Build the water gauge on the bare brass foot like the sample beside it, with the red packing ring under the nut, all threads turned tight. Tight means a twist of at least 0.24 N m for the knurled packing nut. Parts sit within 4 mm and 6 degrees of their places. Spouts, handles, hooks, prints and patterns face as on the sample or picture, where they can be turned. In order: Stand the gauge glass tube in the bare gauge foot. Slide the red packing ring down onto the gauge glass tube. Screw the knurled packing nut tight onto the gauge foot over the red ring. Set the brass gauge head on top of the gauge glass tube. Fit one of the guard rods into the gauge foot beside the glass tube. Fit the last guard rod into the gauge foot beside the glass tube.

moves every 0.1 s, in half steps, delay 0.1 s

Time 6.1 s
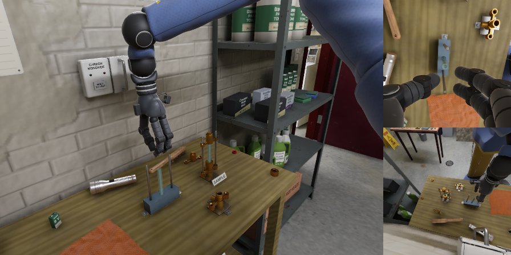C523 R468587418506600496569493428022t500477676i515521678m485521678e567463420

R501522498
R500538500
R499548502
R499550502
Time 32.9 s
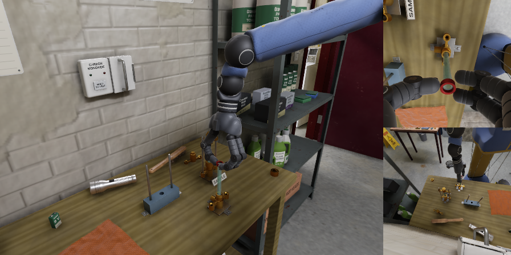C523 R518602411483596476569495428019t500478659i515520660m485520660e639487418

hold
hold
hold
R499496497503500499500
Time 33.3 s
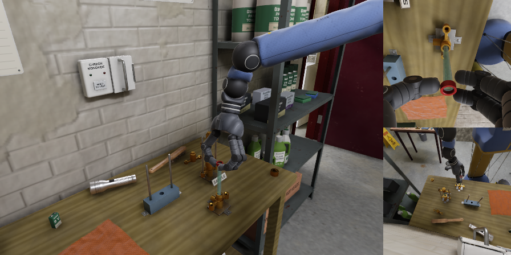C523 R518603410478593470570493429019t500478659i515520660m485520660e642489418

R499494497512500491500t500499500i500502500m500502500
R500492496523502483500
R500492496528502479500
R499492497528500479500t500499500
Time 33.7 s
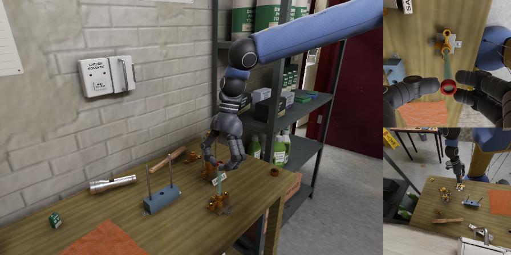C523 R518602410485597480569496427022t500477659i515521660m485522660e632480418

R499492497528498479500
R499492497526500483500
R500494496516500488500
hold
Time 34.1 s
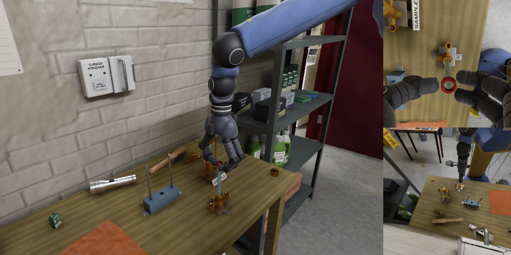C523 R518602411499600499568500427023t500477659i515522660m485522660e615465416

hold
hold
hold
hold
